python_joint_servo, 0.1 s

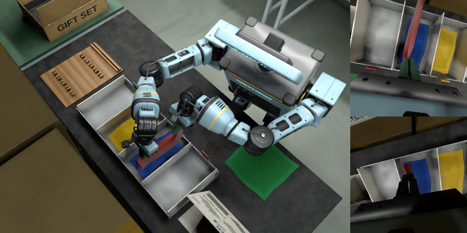R joints 113 30 -71 74 74 -100 53, 640 -223 188, 20 -4 -98, -21 -98 0, 6. L joints 118 -15 -82 78 67 -93 79, 469 -186 186, 40 -9 -91, -21 -98 0, 4. Torso joints 425. Base. Camera 999 221 1479, -40 -30 -87, -60 80 0
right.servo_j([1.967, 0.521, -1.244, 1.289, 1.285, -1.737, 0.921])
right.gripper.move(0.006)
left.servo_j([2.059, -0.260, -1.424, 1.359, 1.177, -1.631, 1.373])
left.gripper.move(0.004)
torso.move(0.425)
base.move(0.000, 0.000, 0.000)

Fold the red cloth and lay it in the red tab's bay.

right.servo_j([1.938, 0.529, -1.248, 1.304, 1.270, -1.714, 0.928])
right.gripper.move(0.008)
left.servo_j([2.032, -0.256, -1.444, 1.369, 1.156, -1.616, 1.384])
left.gripper.move(0.001)
